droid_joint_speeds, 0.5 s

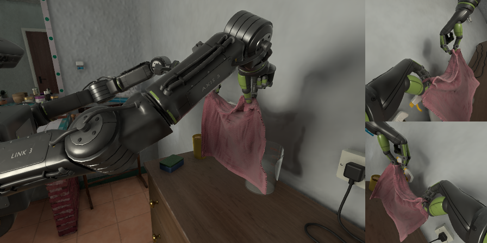R joints 106 35 -56 35 94 -75 -33, 676 -320 330, 32 22 -92, 77 52 38, 0, tips 16 45 121, 24 59 125, 7 59 125, -10 43 56, -22 42 51. L joints 106 -1 -76 44 86 -36 5, 682 -147 331, 44 -42 -80, -57 55 -61, 0, tips 15 -43 122, 23 -58 125, 6 -56 124, -10 -44 56, -22 -42 51. Torso joints 329. Camera 282 -696 427, 43 86 -29, 89 -45 -2

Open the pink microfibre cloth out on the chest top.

[0.03, -0.03, 0.00, -0.06, -0.01, 0.00, -0.02, 1.00, 0.000, 0.000, 0.000, 0.000, 0.000, 0.000, 0.000, 0.000, 0.000, 0.000, 0.000, 0.000, 0.000, 0.000, 0.000, 0.03, -0.01, -0.06, -0.04, 0.07, 0.04, -0.02, 1.00, 0.000, 0.000, 0.000, 0.000, 0.000, 0.000, 0.000, 0.000, 0.000, 0.000, 0.000, 0.000, 0.000, 0.000, 0.000, 0.000]
